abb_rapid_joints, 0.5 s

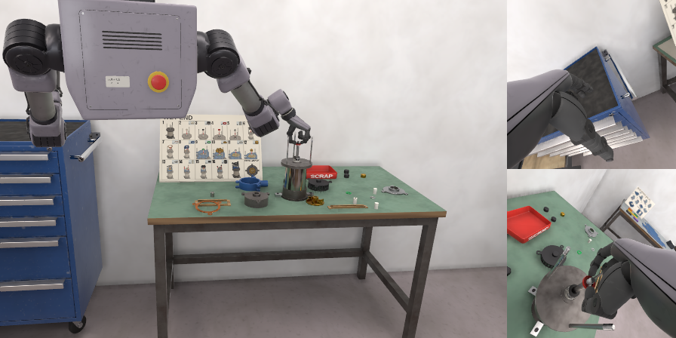R joints 33 36 55 -6 -86 78, 485 -698 240, 0 0 -100, -14 -99 0, 10, tips 15 28 108, 22 61 109, 5 45 65, -12 42 57, -28 39 52. L joints 39 3 105 3 -108 1, 590 285 413, 0 0 -100, -100 0 0, 96, tips 15 12 123, 26 -105 124, 5 -106 125, -16 -106 122, -40 -102 103. Torso joints 518. Base. Camera -1033 46 653, 90 -32 -30, -32 -95 4
T_ROB_R: MoveAbsJ [33.0,36.4,55.3,-6.2,-85.7,78.4], vmax, fine, tool0;
T_ROB_R: g_MoveTo 9.7;
T_ROB_R: Set_thumb [15.1,28.0,108.3];
T_ROB_R: Set_index [22.1,60.7,109.4];
T_ROB_R: Set_middle [5.0,44.7,64.6];
T_ROB_R: Set_ring [-11.7,42.1,57.3];
T_ROB_R: Set_little [-27.6,39.4,52.2];
T_ROB_L: MoveAbsJ [39.2,2.8,105.3,3.0,-107.5,0.8], vmax, fine, tool0;
T_ROB_L: g_MoveTo 96.0;
T_ROB_L: Set_thumb [15.0,12.0,123.1];
T_ROB_L: Set_index [25.9,-105.5,124.4];
T_ROB_L: Set_middle [5.0,-106.2,125.3];
T_ROB_L: Set_ring [-16.1,-106.3,121.7];
T_ROB_L: Set_little [-39.7,-102.0,103.2];
Set_torso [518.1];
Set_base [0.0,0.0,0.0];

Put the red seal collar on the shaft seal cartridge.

T_ROB_R: MoveAbsJ [33.4,33.9,46.8,-8.7,-77.8,80.9], vmax, fine, tool0;
T_ROB_R: g_MoveTo 0.0;
T_ROB_R: Set_thumb [16.2,32.9,106.7];
T_ROB_R: Set_index [22.2,56.0,107.3];
T_ROB_R: Set_middle [5.0,44.2,64.9];
T_ROB_R: Set_ring [-11.5,41.7,57.5];
T_ROB_R: Set_little [-27.2,39.0,52.6];
T_ROB_L: Set_index [25.9,-105.4,124.4];
Set_base [0.2,-0.3,0.0];
